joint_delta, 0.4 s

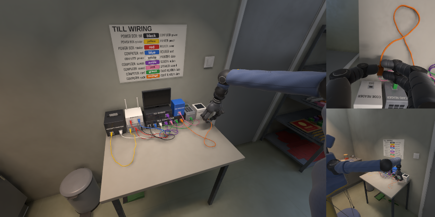R joints 106 63 -117 88 -70 7 22, 796 -597 888, 12 5 -99, -5 100 4, 7, tips 0 -16 159, 15 10 161, -15 15 161. Torso joints 663. Base. Head -17 32. Camera 141 -35 1500, 81 -24 -54, -29 -96 0

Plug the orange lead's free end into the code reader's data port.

R440461508369574579446493t500514491i500487492m500487493 T501 B500500500
